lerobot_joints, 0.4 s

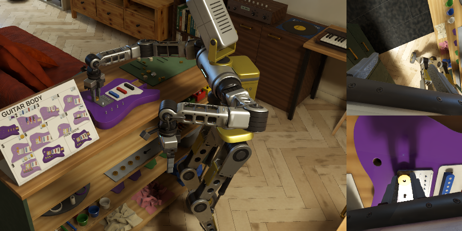R joints 80 30 -78 53 -101 90 64, 591 -264 67, 0 0 -100, -67 -74 0, 26. L joints -15 111 23 99 111 -93 17, 380 431 236, 0 0 -100, 0 -100 0, 110. Torso joints 424. Base. Camera 633 1447 1189, -21 -78 -59, -97 23 4
{"right_j1.pos": 80.2, "right_j2.pos": 29.7, "right_j3.pos": -77.9, "right_j4.pos": 52.8, "right_j5.pos": -101.5, "right_j6.pos": 90.4, "right_j7.pos": 64.2, "right_grip.pos": 23, "left_j1.pos": -15.4, "left_j2.pos": 111.4, "left_j3.pos": 22.7, "left_j4.pos": 99.2, "left_j5.pos": 111.3, "left_j6.pos": -92.5, "left_j7.pos": 16.8, "left_grip.pos": 100, "t1.pos": 424.2, "forward.pos": 0.0, "left.pos": 0.0, "turn_left.pos": 0.0}

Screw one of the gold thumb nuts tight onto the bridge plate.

{"right_j1.pos": 79.3, "right_j2.pos": 29.4, "right_j3.pos": -75.8, "right_j4.pos": 52.5, "right_j5.pos": -102.6, "right_j6.pos": 91.5, "right_j7.pos": 111.6, "right_grip.pos": 0, "left_j1.pos": -15.3, "left_j2.pos": 111.3, "left_j3.pos": 22.7, "left_j4.pos": 99.2, "left_j5.pos": 111.3, "left_j6.pos": -92.6, "left_j7.pos": 16.8, "left_grip.pos": 100, "t1.pos": 424.2, "forward.pos": 0.0, "left.pos": 0.0, "turn_left.pos": 0.0}
